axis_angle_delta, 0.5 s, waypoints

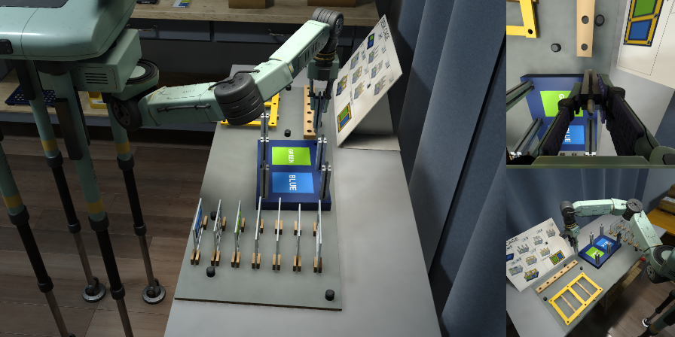R 720 133 977, -1 0 -100, 100 5 -1, 21. Base. Camera 636 -1171 1767, -6 78 -62, 100 8 0

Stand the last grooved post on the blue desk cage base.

position: 0.2 -3.8 -1.1; rotation: -0.71 0.00 0.71 0.7; gripper: 1.2
